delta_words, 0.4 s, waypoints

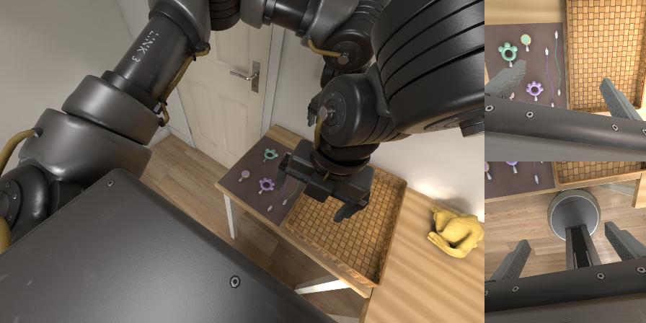R 129 325 159, 0 100 0, 84 0 -55, 110. L 251 371 394, 24 95 18, 60 0 -80, 110. Base. Camera 654, 0 79 61, 100 0 0

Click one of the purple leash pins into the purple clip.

R left 1 away 1 tipaway 0 L away 1 tipaway 0 B534503616
